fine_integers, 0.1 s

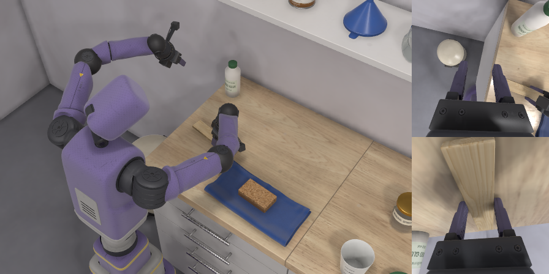R 469 -67 18, 4 26 -96, -99 16 0, 39. L 544 169 209, 57 6 -82, 10 -99 0, 37. Camera -480 -806 1438, 50 42 -76, 61 -79 -3
46893,-6729,1830,-19012,22283,2548,3901,54361,16933,20905,-29620,-1514,-9272,3728

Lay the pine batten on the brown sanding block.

46840,-6704,2914,-19016,22287,2551,2910,54371,16956,20901,-29604,-1507,-9273,3728
